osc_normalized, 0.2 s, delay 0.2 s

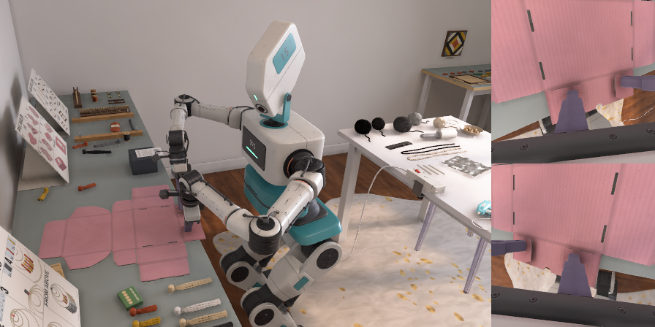R 391 -81 23, 4 37 -93, -11 -92 -37, 0. L 407 59 23, -4 -37 -93, -11 -92 37, 0. Base. Camera 717 1238 907, -36 -81 -46, -92 38 4

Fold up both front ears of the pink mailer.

[-0.002, -0.006, 0.196, -0.074, 0.006, 0.001, 0.99, 0.000, -0.004, 0.195, 0.073, -0.003, 0.000, 1.00, 0.000, 0.000, 0.000]
